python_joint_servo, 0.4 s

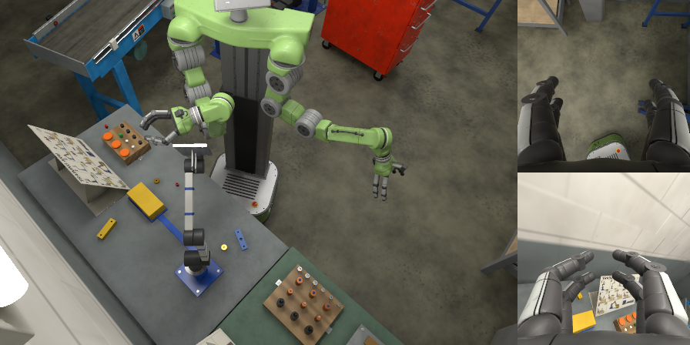R joints -39 22 44 92 47 122 -135, 517 -161 586, 57 -81 -13, -72 -57 40, 26, tips 18 -21 146, 18 21 146, -18 21 146, -18 -21 146. L joints 70 -8 80 50 36 -111 121, 270 719 261, 17 47 -87, 91 -42 -5, 126, tips 18 74 147, 18 -74 147, -18 -74 147, -18 74 147. Torso joints 753. Base. Camera 1090 336 1505, -50 -10 -86, -27 96 4
right.servo_j([-0.686, 0.391, 0.768, 1.614, 0.814, 2.135, -2.351])
right.gripper.move(0.026)
right.move_thumb(0.018, -0.021, 0.146)
right.move_index(0.018, 0.021, 0.146)
right.move_middle(-0.018, 0.021, 0.146)
right.move_ring(-0.018, -0.021, 0.146)
left.servo_j([1.222, -0.143, 1.390, 0.867, 0.626, -1.937, 2.104])
left.gripper.move(0.126)
left.move_thumb(0.018, 0.074, 0.147)
left.move_index(0.018, -0.074, 0.147)
left.move_middle(-0.018, -0.074, 0.147)
left.move_ring(-0.018, 0.074, 0.147)
torso.move(0.753)
base.move(0.000, 0.000, 0.000)

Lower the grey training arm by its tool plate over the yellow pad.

right.servo_j([-0.892, 0.482, 0.772, 1.504, 0.540, 2.263, -2.424])
right.move_index(0.018, 0.021, 0.147)
right.move_middle(-0.018, 0.021, 0.147)
right.move_ring(-0.018, -0.021, 0.147)
left.servo_j([1.223, -0.141, 1.389, 0.866, 0.626, -1.936, 2.103])
